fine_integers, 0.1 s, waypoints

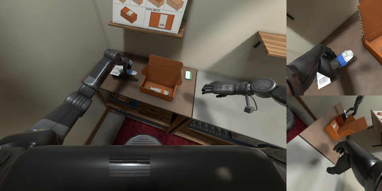R 387 -431 893, 32 -12 -94, 36 93 0, 69, tips 15 5 125, 21 89 126, 4 89 125, -13 90 122, -27 89 109. L 618 119 872, 0 1 -100, -93 36 0, 41, tips 15 -18 125, 21 -74 126, 4 -74 125, -13 -72 122, -27 -69 110. Base. Head 0 58. Camera 67 -2 1411, 52 0 -86, 0 -100 0
38745,-43134,89299,5110,27514,-879,6893,1466,496,12466,2099,8878,12551,391,8899,12516,-1255,8984,12155,-2709,8852,10934,61771,11910,87181,-17783,25877,82,4129,1474,-1782,12452,2104,-7418,12559,376,-7404,12520,-1292,-7155,12153,-2735,-6918,10952,0,0,0,5,10133

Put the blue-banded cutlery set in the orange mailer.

38764,-43144,89285,5124,27539,-873,6927,1470,523,12465,2093,8849,12549,397,8765,12520,-1251,9004,12155,-2789,9200,10798,62273,9410,87181,-17125,26293,-53,2722,1577,-2941,12277,2087,-6721,12452,387,-6965,12413,-1266,-7045,12189,-2740,-6902,10951,49,-700,454,-53,10065
